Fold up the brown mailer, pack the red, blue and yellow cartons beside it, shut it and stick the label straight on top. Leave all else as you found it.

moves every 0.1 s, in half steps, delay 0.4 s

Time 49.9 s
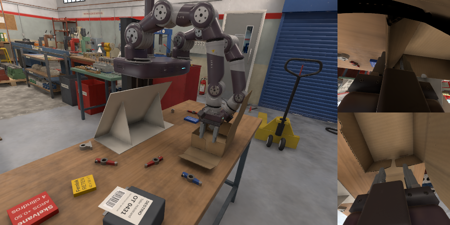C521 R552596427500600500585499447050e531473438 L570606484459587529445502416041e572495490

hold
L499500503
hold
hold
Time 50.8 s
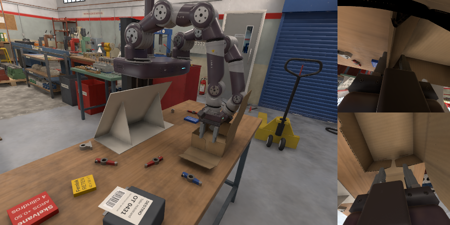C521 R552596427500600500585499447050e531473438 L570607485462587532446506416036e572495490

L501498508504500501500
L501500508504500501496
L501500508506502498500
L501498508506502498496
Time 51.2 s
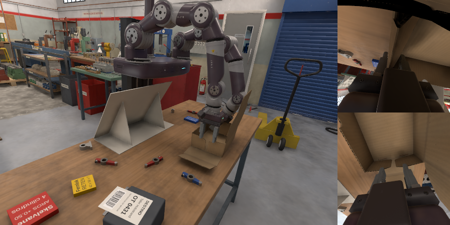C521 R552596427500600500585499447050e531473438 L571607485463587533446508416032e572495490

L501498508
L501500508504500499496
L501500508
L501498508504502501496
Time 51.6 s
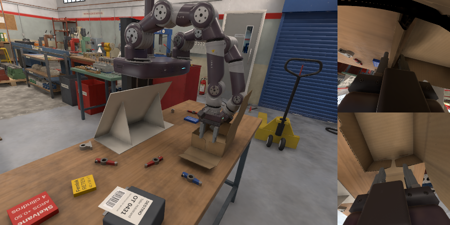C521 R552596427500600500585499447050e531473438 L571607486463586535446510417029e572496490

hold
hold
L498500507502502499493
L498498505
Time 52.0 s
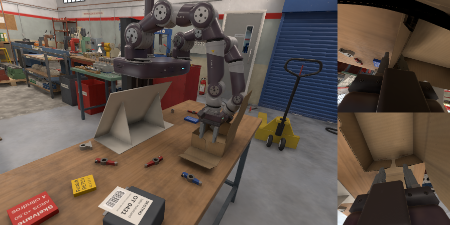C521 R552596427500600500585499447050e531473438 L571607486463586535446511416026e572496490

L497498503504500499493
hold
hold
L497500503504502499493
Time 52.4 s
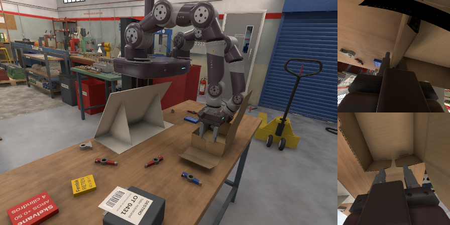C521 R552596427500600500585499447050e531473438 L572607486463586535446510417022e572496490

L497500503504502499493
hold
hold
L496498501506502498493
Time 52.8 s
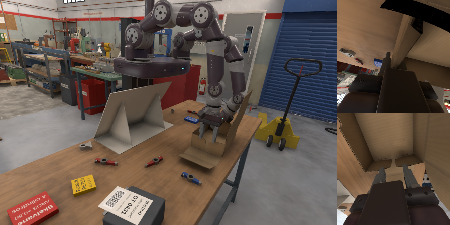C521 R552596427500600499585499447050e531473438 L572606487463586534446510416019e572496490

hold
hold
hold
L496500499506502498495
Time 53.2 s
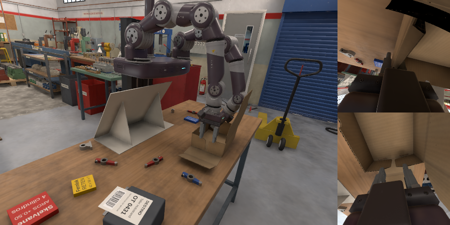C521 R552596427500600499585499447050e531473438 L572606487462586534446510416016e572495490

hold
hold
L497500499
hold
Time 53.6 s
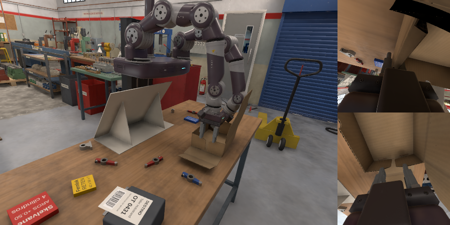C521 R552596427500600499585499447050e531473438 L572606487463586535446511416015e572495490

L497500499
L497500499504502499506
L497504499
L497510499
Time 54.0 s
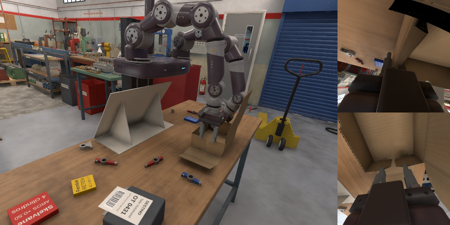C521 R552596427500600499585499447050e531473438 L572606487463586535447511416015e572495490

L497512499
L497514499
L497518499
L496522499504502499506
